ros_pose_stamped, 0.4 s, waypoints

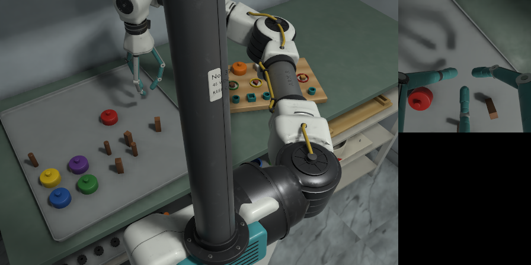R 674 -152 84, 0 0 -100, -94 -34 1, 26, tips 0 -19 199, 17 10 200, -17 10 199. Base. Camera -164 134 836, 59 -33 -74, -49 -87 0
pose: {position: {x: 0.6745, y: -0.1516, z: 0.0838}, orientation: {x: 0.818, y: -0.575, z: 0.000, w: 0.003}}
gripper: {position: 0.0256}
thumb: {thumb_x: 0.0000, thumb_y: -0.0191, thumb_z: 0.1993}
index: {index_x: 0.0166, index_y: 0.0097, index_z: 0.1997}
middle: {middle_x: -0.0169, middle_y: 0.0096, middle_z: 0.1994}
base: {forward: 0.0000, left: 0.0000, turn_left: 0.000}

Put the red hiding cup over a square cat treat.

pose: {position: {x: 0.6784, y: -0.0244, z: 0.0710}, orientation: {x: 0.818, y: -0.575, z: 0.000, w: 0.001}}
gripper: {position: 0.0253}
thumb: {thumb_x: 0.0000, thumb_y: -0.0191, thumb_z: 0.1992}
index: {index_x: 0.0167, index_y: 0.0097, index_z: 0.1996}
middle: {middle_x: -0.0170, middle_y: 0.0096, middle_z: 0.1994}
base: {forward: 0.0001, left: -0.0001, turn_left: 0.000}
